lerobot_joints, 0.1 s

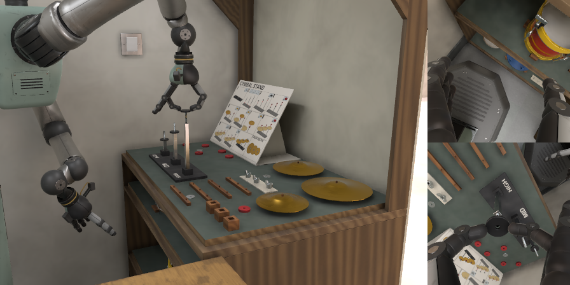R joints 129 42 -125 117 -71 22 20, 474 -231 1039, -1 0 -100, -77 64 0, 27, tips 0 -25 129, 23 91 138, 0 20 130, -23 92 138. L joints 17 -4 -96 82 -68 -106 -84, 208 -81 650, 53 15 -83, 37 -93 6, 126, tips 0 76 145, 23 -74 147, 0 -74 147, -23 -74 147. Torso joints 744. Base. Camera -152 -1368 1254, 53 82 -24, 84 -54 -1
{"right_j1.pos": 129.1, "right_j2.pos": 41.6, "right_j3.pos": -124.9, "right_j4.pos": 117.2, "right_j5.pos": -71.1, "right_j6.pos": 22.0, "right_j7.pos": 20.1, "right_grip.pos": 21, "right_thumb_x.pos": 0.0, "right_thumb_y.pos": -24.5, "right_thumb_z.pos": 129.0, "right_index_x.pos": 23.0, "right_index_y.pos": 91.3, "right_index_z.pos": 138.5, "right_middle_x.pos": 0.0, "right_middle_y.pos": 20.2, "right_middle_z.pos": 130.4, "right_ring_x.pos": -23.0, "right_ring_y.pos": 91.9, "right_ring_z.pos": 138.0, "left_j1.pos": 16.5, "left_j2.pos": -3.7, "left_j3.pos": -96.0, "left_j4.pos": 81.7, "left_j5.pos": -67.7, "left_j6.pos": -106.0, "left_j7.pos": -84.4, "left_grip.pos": 100, "left_thumb_x.pos": 0.0, "left_thumb_y.pos": 75.7, "left_thumb_z.pos": 144.9, "left_index_x.pos": 23.0, "left_index_y.pos": -74.0, "left_index_z.pos": 146.6, "left_middle_x.pos": 0.0, "left_middle_y.pos": -74.0, "left_middle_z.pos": 146.6, "left_ring_x.pos": -23.0, "left_ring_y.pos": -74.0, "left_ring_z.pos": 146.6, "t1.pos": 743.7, "forward.pos": 0.0, "left.pos": 0.0, "turn_left.pos": 0.0}

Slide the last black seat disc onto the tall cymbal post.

{"right_j1.pos": 128.7, "right_j2.pos": 41.4, "right_j3.pos": -124.8, "right_j4.pos": 117.1, "right_j5.pos": -70.9, "right_j6.pos": 21.7, "right_j7.pos": 20.3, "right_grip.pos": 10, "right_thumb_x.pos": 0.0, "right_thumb_y.pos": -21.1, "right_thumb_z.pos": 127.6, "right_index_x.pos": 23.0, "right_index_y.pos": 91.2, "right_index_z.pos": 138.7, "right_middle_x.pos": 0.0, "right_middle_y.pos": 15.8, "right_middle_z.pos": 128.6, "right_ring_x.pos": -23.0, "right_ring_y.pos": 91.8, "right_ring_z.pos": 138.5, "left_j1.pos": 16.5, "left_j2.pos": -3.7, "left_j3.pos": -96.0, "left_j4.pos": 81.7, "left_j5.pos": -67.7, "left_j6.pos": -106.0, "left_j7.pos": -84.4, "left_grip.pos": 100, "left_thumb_x.pos": 0.0, "left_thumb_y.pos": 75.7, "left_thumb_z.pos": 144.9, "left_index_x.pos": 23.0, "left_index_y.pos": -74.0, "left_index_z.pos": 146.6, "left_middle_x.pos": 0.0, "left_middle_y.pos": -74.0, "left_middle_z.pos": 146.6, "left_ring_x.pos": -23.0, "left_ring_y.pos": -74.0, "left_ring_z.pos": 146.6, "t1.pos": 743.7, "forward.pos": 0.0, "left.pos": -0.1, "turn_left.pos": 0.0}
